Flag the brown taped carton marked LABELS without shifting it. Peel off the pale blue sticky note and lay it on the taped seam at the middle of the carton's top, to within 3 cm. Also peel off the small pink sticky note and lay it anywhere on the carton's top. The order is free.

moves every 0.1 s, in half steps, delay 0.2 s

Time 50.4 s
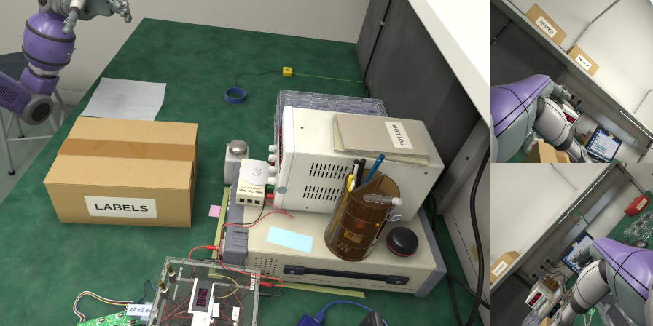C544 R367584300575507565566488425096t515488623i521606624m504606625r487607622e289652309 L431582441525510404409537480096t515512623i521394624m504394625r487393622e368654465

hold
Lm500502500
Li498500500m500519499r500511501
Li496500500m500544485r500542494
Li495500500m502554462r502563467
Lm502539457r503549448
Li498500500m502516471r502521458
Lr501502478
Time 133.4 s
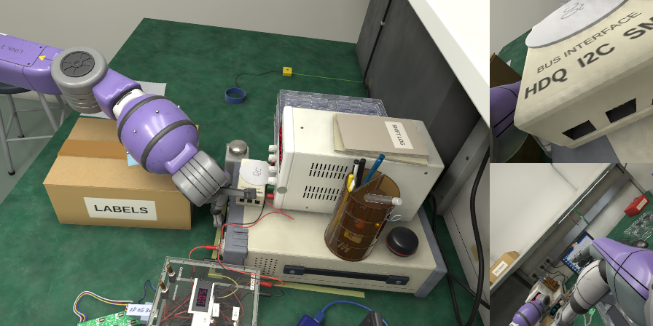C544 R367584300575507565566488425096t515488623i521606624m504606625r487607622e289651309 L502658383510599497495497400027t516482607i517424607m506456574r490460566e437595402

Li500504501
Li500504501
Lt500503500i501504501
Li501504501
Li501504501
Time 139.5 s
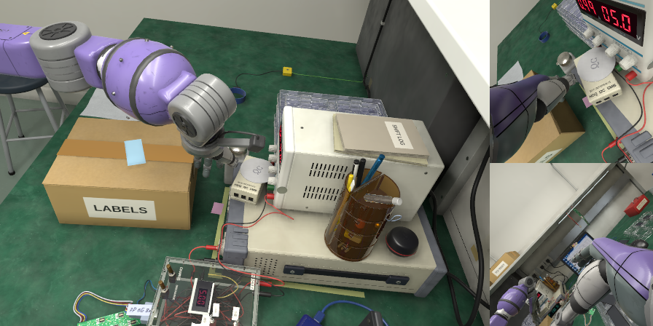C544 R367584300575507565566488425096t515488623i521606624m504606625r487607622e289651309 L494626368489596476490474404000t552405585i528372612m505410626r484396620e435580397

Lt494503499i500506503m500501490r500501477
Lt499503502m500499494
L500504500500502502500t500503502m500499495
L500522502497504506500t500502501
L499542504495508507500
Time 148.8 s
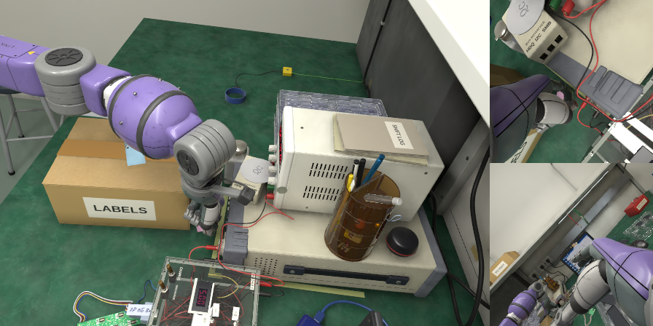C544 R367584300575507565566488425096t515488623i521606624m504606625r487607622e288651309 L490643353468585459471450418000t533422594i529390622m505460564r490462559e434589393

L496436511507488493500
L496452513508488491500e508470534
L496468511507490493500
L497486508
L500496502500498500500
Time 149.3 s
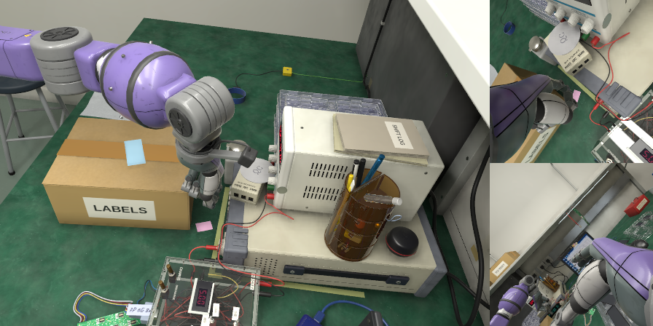C544 R367584300575507565566488426096t515488623i521606624m504606625r487607622e288651309 L490626355475588460475454415000t533422594i529391621m505460564r490462559e435580396

hold
hold
Li500499500
Lt504498500i500494498m500501506r500500501
Lt514491497i499483491m500496534r500502518
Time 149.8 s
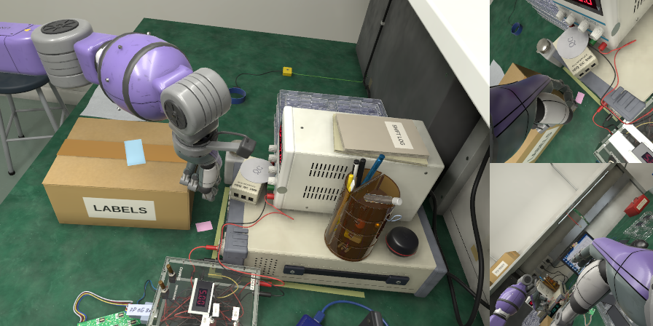C544 R367584300575507565566488425096t515488623i521606624m504606625r487607622e288651309 L490624356477589461477456413000t533422594i529390621m505460564r490462559e435579398

Lt520484491i498478486m499455560r498478553
Lt517480484i498478483m499396536r494423554
Lt509482480m499396500r493393514
Lt502490486i499492492m500437476
Lt498497496i500495495m500489492r498461484
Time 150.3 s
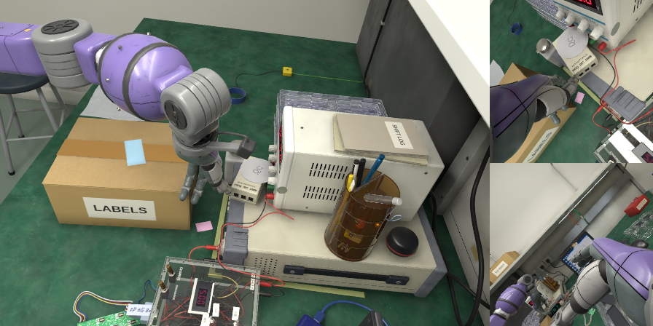C544 R367584300575507565566488425096t515488623i521606624m504606625r487607622e288651309 L489624356477589460477455414014t557403583i527364604m504385626r486422622e435579398

Lt501503503i497506507m500509507
Lt499515510i491537525m499547520r500518510
Lt491529513i491570528m500587498r503568508
Lt478541508i495577515m502584464r506590474
Lt469541497m503549450r506566450
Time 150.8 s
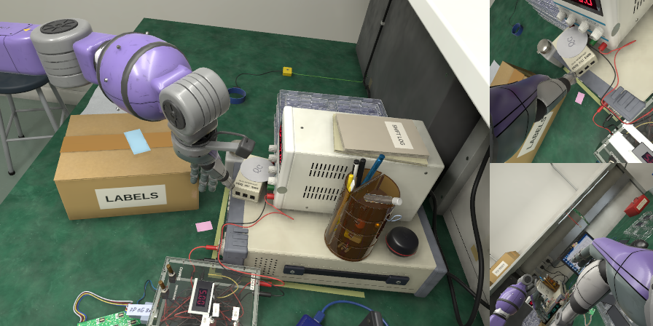C544 R367584300575507565566488425096t515488623i521606624m504606625r487607622e288651309 L489624356477589461476456413007t556406582i520383619m503386625r484378614e435579398

Li500522497m502514467r503524456
Lt487516497i500507498
Lt493506497i500504499r500500494
L500500500502498498500t498502498i500504499
L500502502505496495500t499501498i500502499
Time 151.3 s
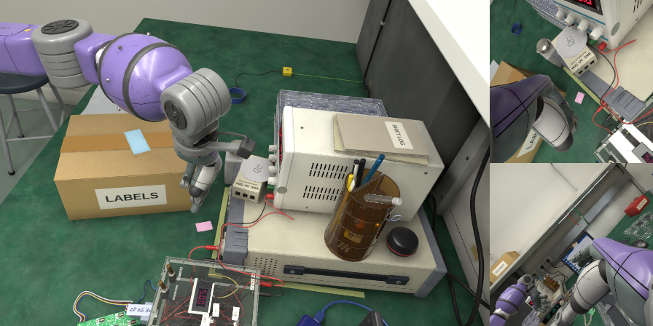C544 R367584300575507565566488425096t515488623i521606624m504606625r487607622e288651309 L490625356477589461477456413000t523454582i517449626m506456575r490460568e435579398

L499502506508492491500t499501499
L502504511513486486500
L504504511515482482500
L504506511518482479500
L504506513520480477500
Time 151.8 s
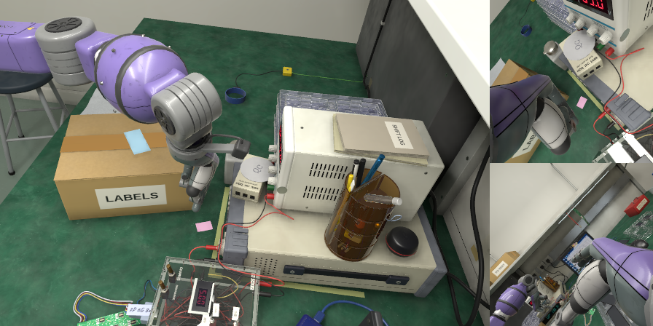C544 R367584300575507565566488425096t515488623i521606624m504606625r487607622e288651309 L490625358487593466480464409000t521456580i517452624m506456574r490460566e435579400

L501506514520480477500
L502506513520480479500
L504508513518480479500
L504508511518482479500
L502508513520480479500
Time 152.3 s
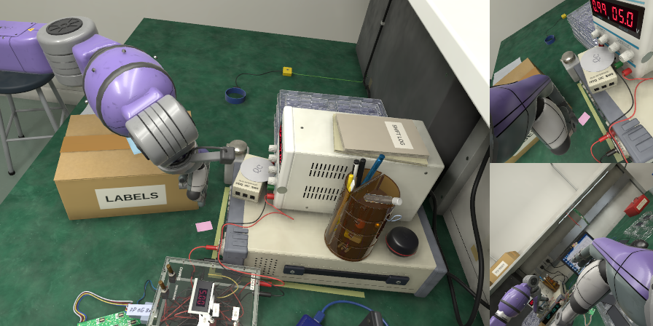C544 R367584300575507565566488425096t515488623i521606624m504606625r487607622e288651309 L492627362511598483493484402000t521456580i517452624m506456574r490460566e436580401

L502508511520480479500e494502475
L504510511520480479500
L506514513518480479500
L506532513518482481500
L510550514515484482500
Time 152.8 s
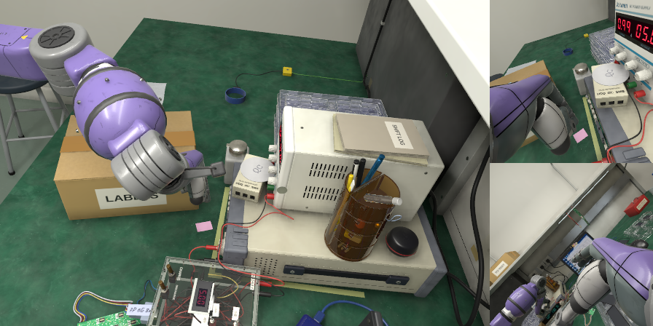C544 R367584300575507565566488425096t515488623i521606624m504606625r487607622e288651309 L494629366532595505510502400000t521456580i517452624m506456574r490460566e435581396

L512564512513488486500
L510568512510490490500
L508558510507494493500
L507546507505496495500
L503524505
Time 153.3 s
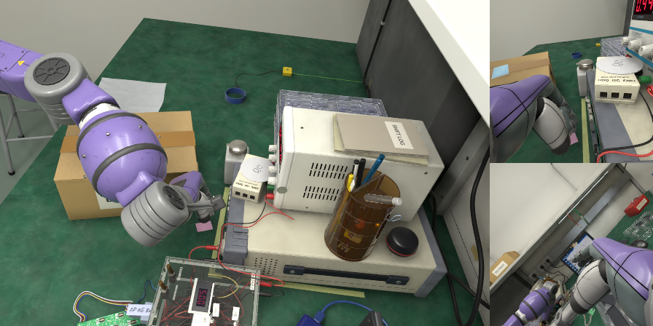C544 R367584300575507565566488425096t515488623i521606624m504606625r487607622e288651309 L497644370542588520523511403000t521456580i517452624m506456574r490460566e433591389

hold
L500500500
hold
hold
L500514500
L500528500
